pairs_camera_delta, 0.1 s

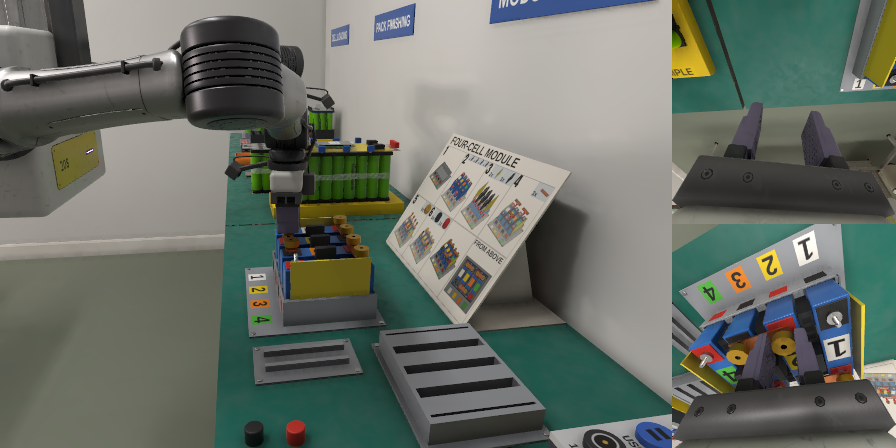R -86 -2 880, -1 95 32, -1 -32 95, 25. L -119 -184 1095, -2 95 32, -6 32 -95, 46. Base. Camera 1164, 2 -95 -32

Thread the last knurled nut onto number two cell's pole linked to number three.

R: position x=+0 y=+1 z=+1 rotation rx=-0.2 ry=+28.6 rz=+9.8 grip=-9 | L: position x=+0 y=+0 z=+0
